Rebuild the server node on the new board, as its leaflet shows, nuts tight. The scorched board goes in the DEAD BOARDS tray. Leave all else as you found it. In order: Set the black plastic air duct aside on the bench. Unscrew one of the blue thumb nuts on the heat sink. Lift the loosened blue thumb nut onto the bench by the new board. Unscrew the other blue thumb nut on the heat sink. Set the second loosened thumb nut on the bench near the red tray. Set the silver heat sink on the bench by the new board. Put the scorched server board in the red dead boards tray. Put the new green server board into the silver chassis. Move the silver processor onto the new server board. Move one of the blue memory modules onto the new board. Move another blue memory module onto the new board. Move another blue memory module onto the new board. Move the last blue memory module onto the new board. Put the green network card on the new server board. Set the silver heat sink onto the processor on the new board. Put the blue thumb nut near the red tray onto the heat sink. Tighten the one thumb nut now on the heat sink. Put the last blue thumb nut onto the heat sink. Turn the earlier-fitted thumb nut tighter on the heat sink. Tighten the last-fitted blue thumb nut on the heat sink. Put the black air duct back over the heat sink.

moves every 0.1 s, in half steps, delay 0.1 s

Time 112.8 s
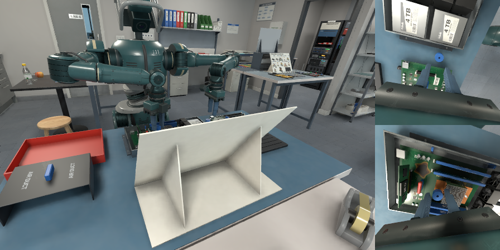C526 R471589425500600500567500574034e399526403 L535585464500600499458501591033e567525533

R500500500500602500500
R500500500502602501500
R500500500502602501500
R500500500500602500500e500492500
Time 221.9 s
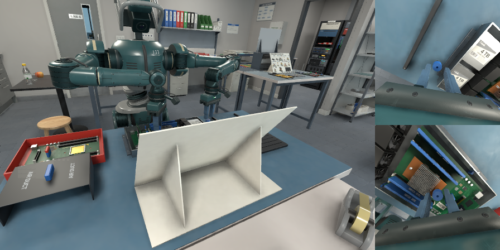C526 R471590425500600500494500400033e398531402 L530590462500600500429500429033e567529528

R500500500500388500500
R500500500500388500500e500494500
R500500500502386501500
R500500500502388501500
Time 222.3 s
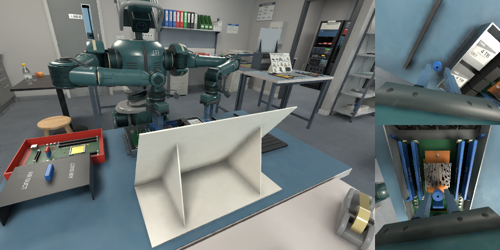C526 R471590425500600500570500429033e398530402 L530590462500600500429500429033e567529528

R500500500500388500500
R500500500500388500500
R500500500500388500500
R500500500500386500500
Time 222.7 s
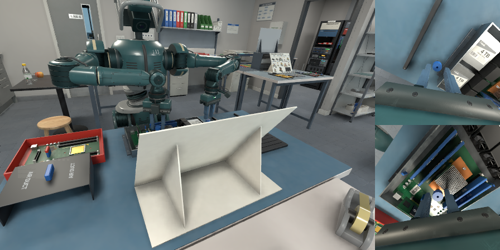C526 R471590425500600500600500504033e398530402 L530590462500600500429500429033e567529528

R500500500500388500500
R500500500500388500500
R500500500500388500500
R500500500500392500500
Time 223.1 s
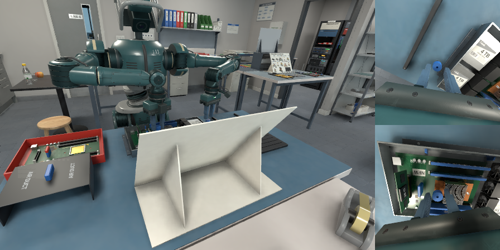C526 R471590425500600500563500578033e398530402 L530590462500600500429500429033e567529528

R500500500500426500500
R500500500500468500500
hold
hold
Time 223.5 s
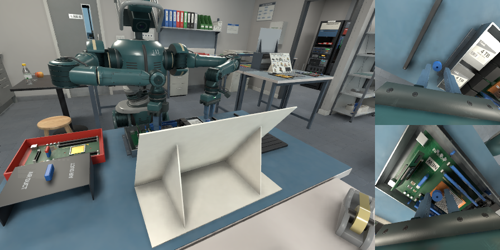C526 R471590425500600500514500599033e398530402 L530590462500600500429500429033e567529528

R500500500500502500486
hold
hold
hold
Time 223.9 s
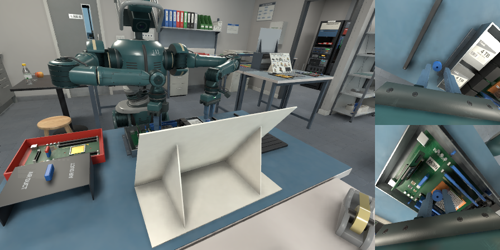C526 R471590425500600500514500599025e398530402 L530590462500600500429500429033e567529528

R502500501500502500500
R500500500500536500493e503494499
R500500500500582500504
R500500500500606500500
R500500500500610500500
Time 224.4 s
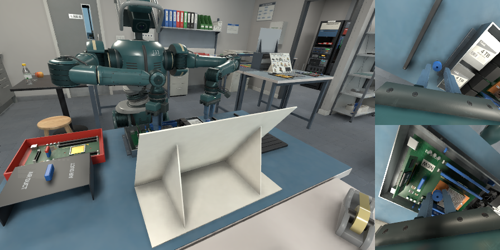C526 R471590425500600500533500594024e399529402 L530590462500600500429500429033e567529528

R500500500500612500500
R500500500500614500500
R500500500500614500500
R500500500500612500500
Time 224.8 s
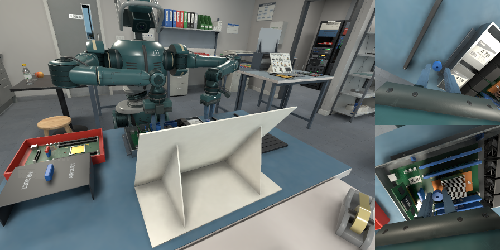C526 R471590425500600500595500530024e399530402 L531590462500600500429500429033e567529528

R500500500500612500500e498494499
R500500500500614500500
R498500499500612500500
R498500499500612500500
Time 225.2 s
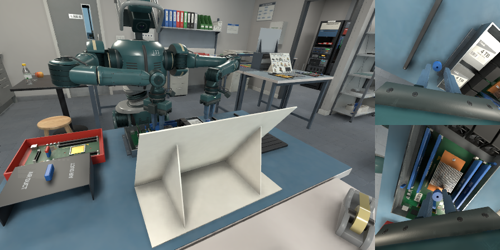C526 R471590425500600500586500448024e399530402 L531590462500600500429500429033e567529528

R498500499499612502500
R497500501499612502500
R497500501500612500500
R497500501500612500500
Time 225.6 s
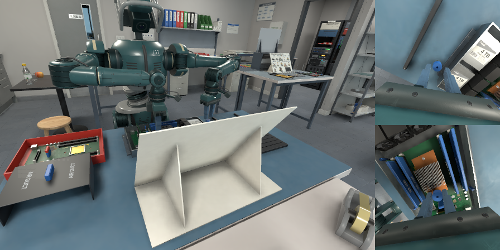C526 R471590425500600500519500402024e399530402 L531590462500600500429500429033e567529528

R497500501500614500500
R497500501499612502500e503494499
R497500501500612500500
R499500502500612500500
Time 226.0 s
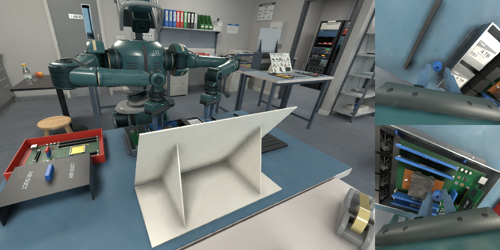C526 R471590424500600500440500420024e398530402 L531590462500600500429500429033e567529528

R499500502502612501500
R499500502502612501500
R499500502500612500500
R499500502500612500500
